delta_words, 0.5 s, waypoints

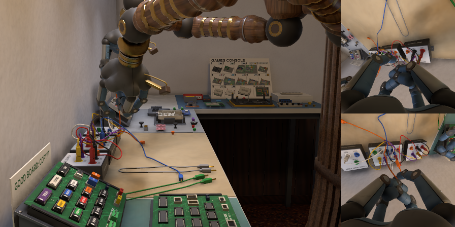R -201 127 1275, -30 91 -30, -64 -42 -65, 0, tips 0 21 145, 8 -1 175, 0 -24 104, -9 0 175. L -141 194 1080, -22 82 53, 32 57 -75, 0, tips 0 -20 148, 20 0 179, 0 24 106, -20 0 179. Base. Camera 383, 0 18 98, 100 0 0

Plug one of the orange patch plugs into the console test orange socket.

R right 0t500505495i492500495m500500504r508500495 L right 0t500495495i500501500m500501507r500500500 B500500500
